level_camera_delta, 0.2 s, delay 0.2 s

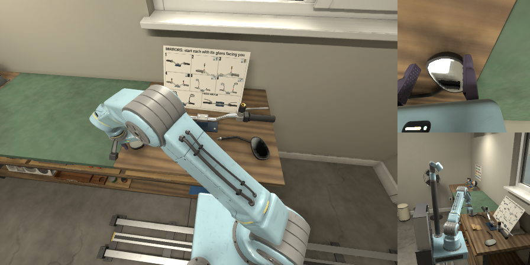R -317 609 358, -1 100 0, -97 -1 -26, 72. Base. Camera 647, 0 81 58, 100 0 0

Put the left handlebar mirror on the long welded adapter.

R504482536499539500468 B500500500
